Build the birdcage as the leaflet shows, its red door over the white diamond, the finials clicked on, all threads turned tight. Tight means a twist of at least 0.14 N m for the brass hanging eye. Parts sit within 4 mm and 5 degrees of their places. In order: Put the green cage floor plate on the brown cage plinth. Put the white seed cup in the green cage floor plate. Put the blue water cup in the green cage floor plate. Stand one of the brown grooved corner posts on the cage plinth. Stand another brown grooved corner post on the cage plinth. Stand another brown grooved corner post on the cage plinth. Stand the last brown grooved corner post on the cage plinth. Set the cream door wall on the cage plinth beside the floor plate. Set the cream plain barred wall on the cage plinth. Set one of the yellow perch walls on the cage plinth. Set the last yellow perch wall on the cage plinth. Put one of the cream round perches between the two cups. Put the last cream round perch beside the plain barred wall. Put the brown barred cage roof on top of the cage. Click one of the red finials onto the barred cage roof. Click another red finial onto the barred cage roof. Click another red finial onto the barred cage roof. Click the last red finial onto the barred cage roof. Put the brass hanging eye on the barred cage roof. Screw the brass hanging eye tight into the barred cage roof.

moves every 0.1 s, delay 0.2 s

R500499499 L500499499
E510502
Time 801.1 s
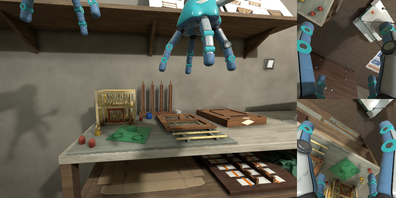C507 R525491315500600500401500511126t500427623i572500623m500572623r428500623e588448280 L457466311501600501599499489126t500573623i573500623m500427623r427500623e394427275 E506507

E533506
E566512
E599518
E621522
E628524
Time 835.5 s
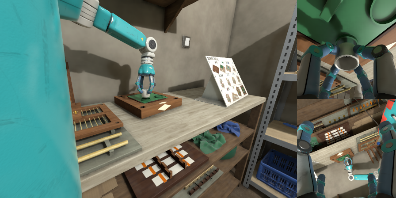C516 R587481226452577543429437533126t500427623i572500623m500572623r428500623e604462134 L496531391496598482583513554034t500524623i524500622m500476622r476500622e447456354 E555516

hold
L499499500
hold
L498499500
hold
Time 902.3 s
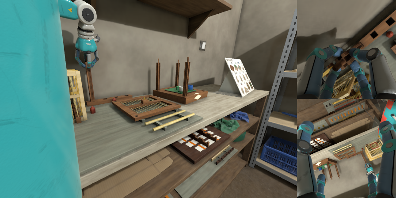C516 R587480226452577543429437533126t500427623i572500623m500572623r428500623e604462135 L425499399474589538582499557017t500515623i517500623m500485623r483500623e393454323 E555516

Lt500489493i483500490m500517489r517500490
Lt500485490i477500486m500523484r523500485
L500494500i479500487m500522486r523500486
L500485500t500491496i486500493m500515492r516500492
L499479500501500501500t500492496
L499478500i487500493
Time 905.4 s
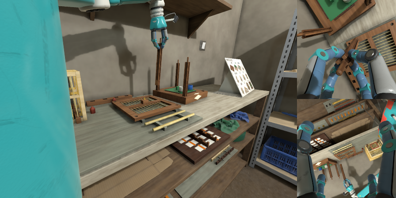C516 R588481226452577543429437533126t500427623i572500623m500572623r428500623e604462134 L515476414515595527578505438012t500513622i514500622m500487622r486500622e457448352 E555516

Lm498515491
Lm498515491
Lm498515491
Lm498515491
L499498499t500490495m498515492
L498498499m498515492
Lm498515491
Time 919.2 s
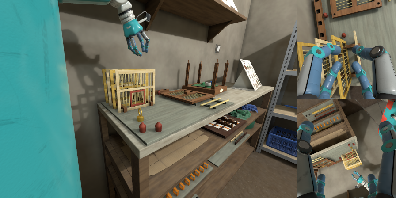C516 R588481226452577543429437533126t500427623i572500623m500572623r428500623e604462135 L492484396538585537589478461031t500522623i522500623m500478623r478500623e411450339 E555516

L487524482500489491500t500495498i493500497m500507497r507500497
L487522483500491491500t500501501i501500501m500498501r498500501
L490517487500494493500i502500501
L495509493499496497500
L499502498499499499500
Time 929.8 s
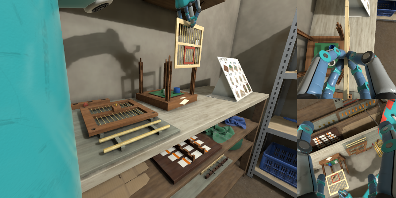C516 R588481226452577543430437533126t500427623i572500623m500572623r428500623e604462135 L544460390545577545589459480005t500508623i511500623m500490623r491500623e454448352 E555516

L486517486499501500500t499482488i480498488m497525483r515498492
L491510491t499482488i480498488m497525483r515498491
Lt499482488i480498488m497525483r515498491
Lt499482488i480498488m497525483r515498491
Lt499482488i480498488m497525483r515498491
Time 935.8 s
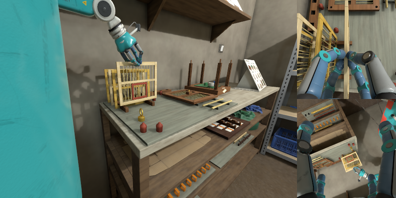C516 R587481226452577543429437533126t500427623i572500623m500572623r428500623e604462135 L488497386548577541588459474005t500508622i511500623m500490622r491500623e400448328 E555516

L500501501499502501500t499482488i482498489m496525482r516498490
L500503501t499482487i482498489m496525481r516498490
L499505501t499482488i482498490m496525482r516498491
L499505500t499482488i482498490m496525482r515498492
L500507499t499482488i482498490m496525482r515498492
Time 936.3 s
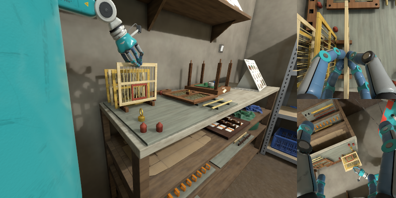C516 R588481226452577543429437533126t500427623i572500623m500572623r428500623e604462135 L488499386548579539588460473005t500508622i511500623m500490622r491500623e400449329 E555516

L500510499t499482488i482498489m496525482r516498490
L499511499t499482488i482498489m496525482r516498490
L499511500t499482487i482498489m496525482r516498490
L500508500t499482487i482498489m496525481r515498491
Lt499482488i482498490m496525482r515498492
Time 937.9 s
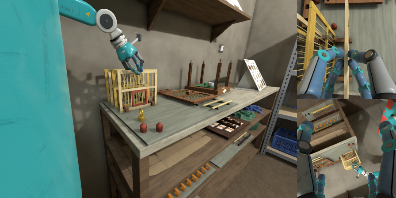C516 R587481226452577543429437533126t500427623i572500623m500572623r428500623e604462135 L488506386548579539588460473015t500514622i515500623m500485623r486500623e401449330 E555516

Lt500502501m500498501r497500501
Li499500500
L500493500
L500485500
L499478499
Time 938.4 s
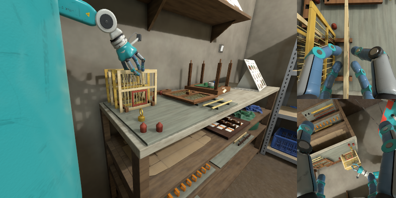C516 R587481226452577543429437533126t500427623i572500623m500572623r428500623e604462135 L488506386548579539588460473026t500520623i520500623m500480623r480500623e401449330 E555516

L499474499501498501500
L500482499502496501500
L501496500502496501500
L501503500502498501500
L500502500
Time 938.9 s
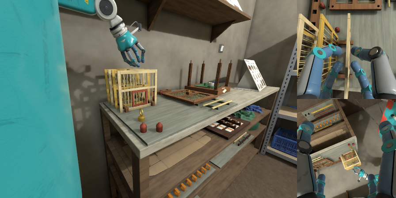C516 R588481226452577543429437533126t500427623i572500623m500572623r428500623e604462135 L488497386545578543589462476026t500519623i520500623m500480623r480500623e401448329 E555516

hold
hold
L499500499
L499507499500499500500
L499514500
L500518500499500500500
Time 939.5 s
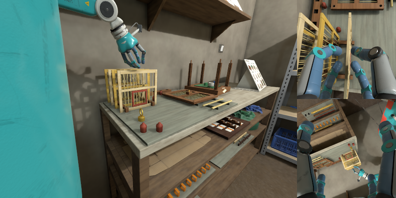C516 R588481226452577543429437533126t500427623i572500623m500572623r428500623e604462135 L488498386544578544590463476026t500519623i520500623m500480623r480500623e401448329 E555516

L500517500
L500509499500500500500
hold
hold
hold
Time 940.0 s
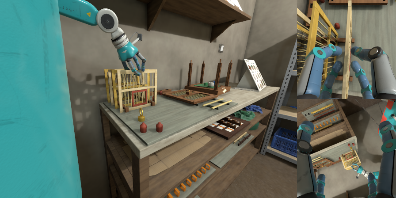C516 R588481226452577543429437533126t500427623i572500623m500572623r428500623e604462134 L488506386544578544590463477026t500519623i520500623m500480623r480500623e402448330 E555516

Lt500495500i495500500m500506500r506500500
hold
Lt500495500i495500500m500506500r506500500
Lt500495500i495500500m500506500r506500500
Lt500495500i495500500m500506500r506500500
Lt500495500i495500500m500506500r506500500
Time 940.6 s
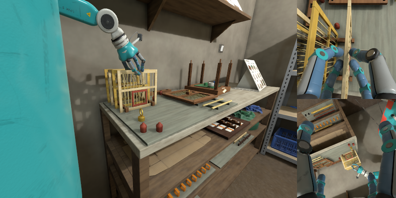C516 R588481226452577543429437533126t500427623i572500623m500572623r428500623e604462135 L488506386544578544590463477015t500514623i515500623m500486624r486500624e402448330 E555516

Lt500499500m500501499r502500499
Lt500494496i491500495m500511494r510500494
Lt500488492i483500489m500519488r518500488
Lt500484490i478500485m500525484r524500484
L499494500m500523485
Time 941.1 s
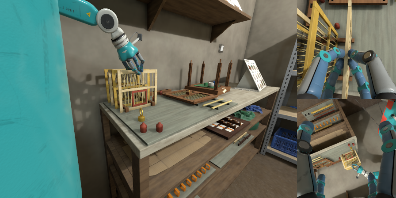C516 R587481226452577543429437533126t500427623i572500623m500572623r428500623e604462135 L488506386544578544590463477009t500511624i512500624m500488624r489500624e402448330 E555516

L499486500r521500486
L500479500
L500478499
L504479498
L512479496
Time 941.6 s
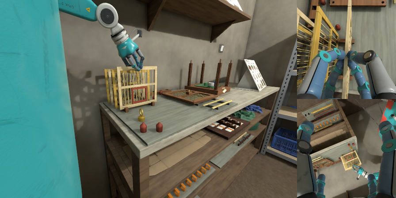C516 R587481226452577543429437533126t500427623i572500623m500572623r428500623e604462135 L489500386544578544590463477006t500509622i510500622m500490623r491500623e401448329 E555516

L521477494
L528473493
L532469492
L532468492
L532467492500499500500
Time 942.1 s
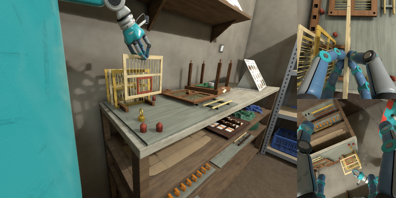C516 R587481226452577543429437533126t500427623i572500623m500572623r428500623e604462135 L499487383544578544590463477006t500509622i510500622m500490623r491500623e409449337 E555516

L532466491501498500500
L532467491501498500500
L530468491500498500500e538497516
L525472491500497500500
L520477493
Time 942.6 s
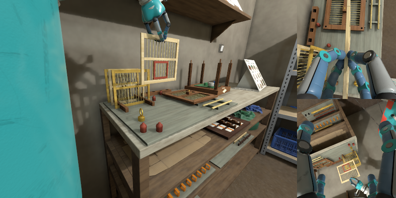C516 R587481226452577543429437533126t500427623i572500623m500572623r428500623e604462135 L517470379543578545590463479006t500509622i510500622m500490623r491500623e428450348 E555516

L512485496
L505493498
hold
hold
hold
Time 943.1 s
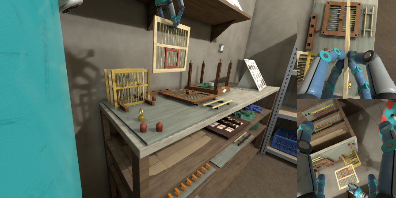C516 R588481226452577543429437533126t500427623i572500623m500572623r428500623e604462135 L524462376542578546591463481006t500509622i510500622m500490623r491500623e436449350 E555516

hold
Le502504502
Le504508504
hold
hold
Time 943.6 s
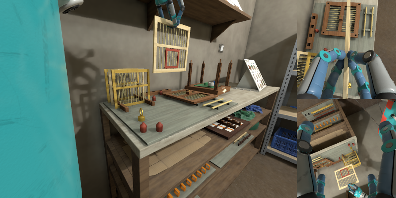C516 R588481226452577543429437533126t500427623i572500623m500572623r428500623e604462135 L524462376542578546591463481006t500509622i510500622m500490623r491500623e437450351 E555516

hold
L499498499
B504500500
B511500500
B519500500
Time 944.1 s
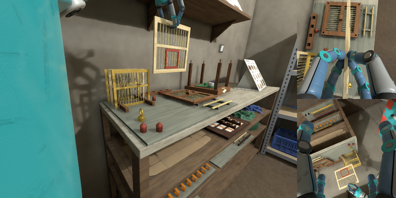C516 R587481226452577543429437533126t500427623i572500623m500572623r428500623e604462135 L524462376542578546591463481006t500509622i510500622m500490623r491500623e437451351 E555516

B526500500
B533500500
B540500500
B547500500
B553500500
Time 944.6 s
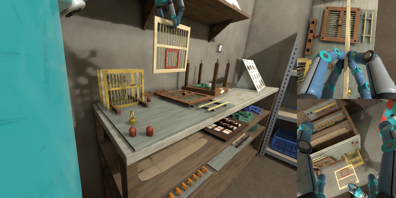C515 R587481226452577543429437533126t500427623i572500623m500572623r428500623e606462136 L524462376542578546591463481006t500509622i510500622m500490623r491500623e439451353 E555516

B558500500
B563500500
B566500500
B568500500
B570500500
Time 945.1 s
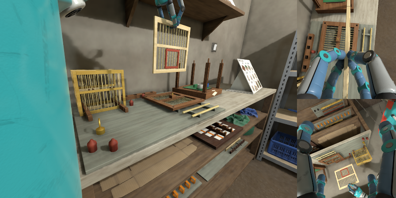C516 R587481226452577543429437533126t500427623i572500623m500572623r428500623e607462137 L524462376542578546591463481006t500509622i510500622m500490623r491500623e440451353 E555516

B571500499
B570500499
B569500499
B567500499
B564500499
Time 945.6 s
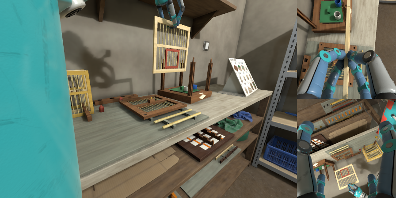C516 R588481226452577543429437533126t500427623i572500623m500572623r428500623e607462137 L524462376542578546591463481006t500509622i510500622m500490623r491500623e440451353 E555516

B561500499
B556500499
B550500499
B544500499
Lm500523484r520500487 B537500500
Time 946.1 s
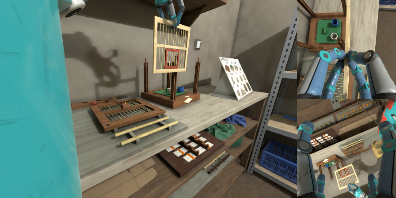C516 R588481226452577542430437533126t500427623i572500623m500572623r428500623e606462136 L524462376542579546591463481006t500509622i510500622m500490623r491500623e438451352 E555516

B530500500
B523500500
B515500500
hold
hold
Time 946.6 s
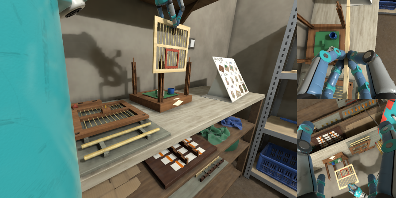C516 R587481226452577542430437533126t500427623i572500623m500572623r428500623e604462135 L524462376542579546591463481006t500509622i510500622m500490623r491500623e437451351 E555516

hold
hold
hold
hold
hold
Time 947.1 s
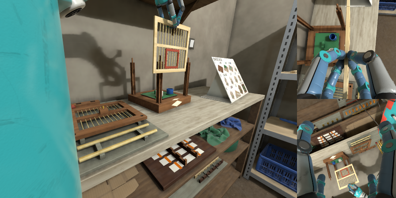C516 R588481226452577543429437533126t500427623i572500623m500572623r428500623e604462134 L524462376542578546591463481006t500509622i510500622m500490623r491500623e437451351 E555516

L504493506500499500500
L510487514500498500500
L514483520500497500500
L516480524
L517479525500499499500
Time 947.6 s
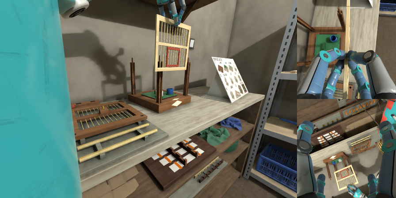C516 R588481226452577543429437533126t500427623i572500623m500572623r428500623e604462134 L527459381541579547591463483006t500509622i510500622m500490623r491500623e443450352 E555516

L516481524500500499500
L513485520499501499500
L509489514498501499500
L504493507499501499500
L500496502
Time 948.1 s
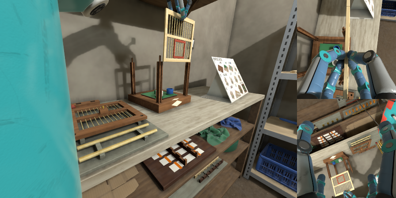C516 R588481226452577543429437533126t500427623i572500623m500572623r428500623e604462134 L535450392541579546591462485006t500509622i510500622m500490623r491500623e455448352 E555516

hold
hold
L497509491
L495521481
L490530475
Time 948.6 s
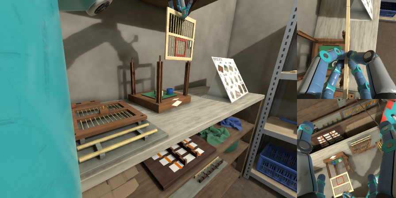C516 R588481226452577543429437533126t500427623i572500623m500572623r428500623e604462134 L536449394542579544591461484006t500509622i510500622m500490623r491500623e456449352 E555516

L487533473500501500500
L488529475
L491521481499501500500
L496511489
L498503496
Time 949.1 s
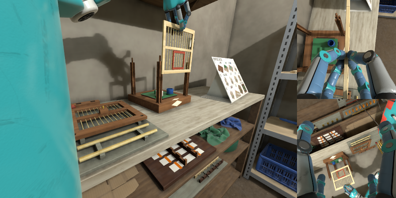C516 R588481226452577543429437533126t500427623i572500623m500572623r428500623e604462135 L532466381542579545591461483005t500509622i510500622m500490623r491500623e443454353 E555516

hold
hold
hold
hold
L500498500
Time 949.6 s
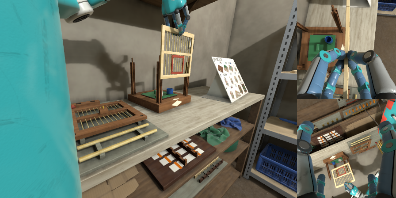C516 R587481226452577543429437533126t500427623i572500623m500572623r428500623e604462134 L531468380542579544590461483005t500509622i510500622m500490623r491500623e442454353 E555516

hold
hold
hold
B499500500
B494500500
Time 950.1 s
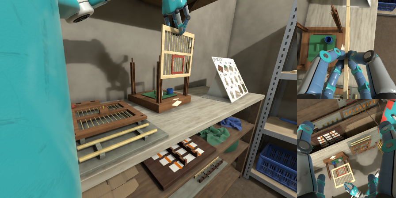C516 R588481226452577543429437533126t500427623i572500623m500572623r428500623e604462134 L531468380542579544590461483005t500509622i510500622m500490623r491500623e442454353 E555516

B486500500
B478500500
L497496498 B471500500
B464500500
B457500500
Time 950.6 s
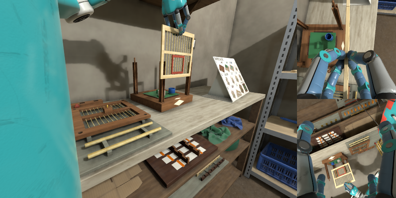C516 R587481226452577542430437533126t500427623i572500623m500572623r428500623e604462134 L531468380542579544591461483005t500509622i510500622m500490623r491500623e442454353 E555516

B451500500
B446500500
B441500500
B436500500
B433500500
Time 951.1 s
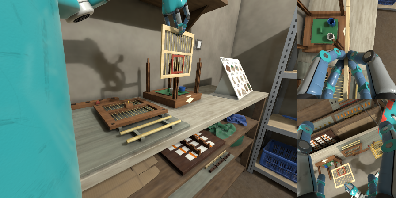C516 R587481226452577543430437533126t500427623i572500623m500572623r428500623e601462132 L531467380542579544591461483005t500509622i510500622m500490623r491500623e439454351 E555516

B431500500
B429500500
B429500500
B429500501
B430500501
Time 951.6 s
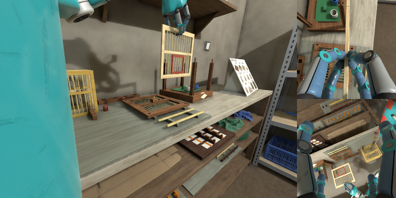C516 R588481226452577543430437533126t500427623i572500623m500572623r428500623e604462134 L531467380542579544591461483005t500509622i510500622m500490623r491500623e442454353 E555516

B433500501
B436500501
B439500501
B443500501
B448500501
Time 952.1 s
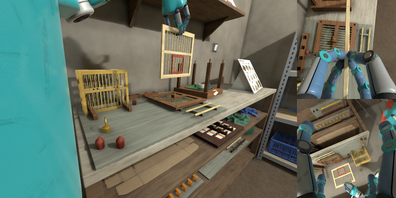C516 R587481226452577543429437533126t500427623i572500623m500572623r428500623e604462135 L531467380542579544590461483005t500509622i510500622m500490623r491500623e442454353 E555516

B454500501
B460500501
B467500501
Lm499523485r520500488 B474500501
Lm499523485 B482500500
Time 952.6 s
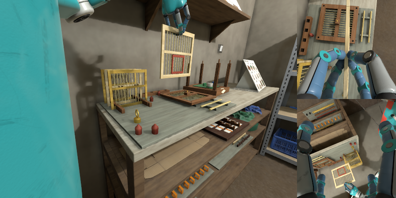C516 R587481226452577543429437533126t500427623i572500623m500572623r428500623e603462134 L531467380542579544590461483005t500509622i510500622m500490623r491500623e441454352 E555516

Lm499523485 B490500500
Lm499523485
Lm499523484
Lm499523484
Lm499523485
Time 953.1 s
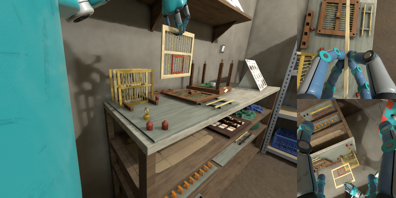C516 R588481226452577543429437533126t500427623i572500623m500572623r428500623e604462134 L531467380542579544590461483006t500509622i510500622m500490623r491500623e442454353 E555516

Lm499523485
Lm499523485
Lm499523485
Lm499523485
Lm499523485
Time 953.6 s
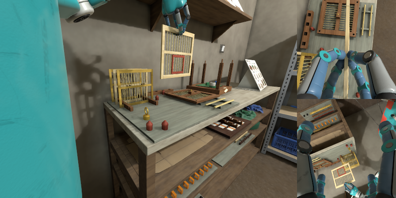C516 R588481226452577543429437533126t500427623i572500623m500572623r428500623e604462134 L531467380542579544590461483006t500509622i510500622m500490623r491500623e442454353 E555516

Lm499523485
L496501501m499523485
L489509504m499523485
L482517508500501500500m499523485
L475524512m499523485
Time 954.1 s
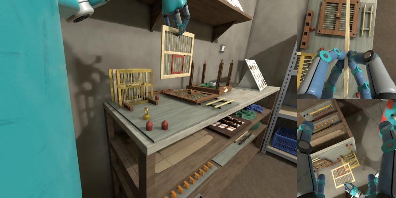C516 R588481226452577543429437533126t500427623i572500623m500572623r428500623e604462135 L531468380542579544591461483006t500509622i510500622m500490623r491500623e441454353 E555516

L471527513500501500500m498523485
L468528511500502500500m498523485
L466527509m498523485
L463525505499501500500m498523485
L462523502499502499500m498523485
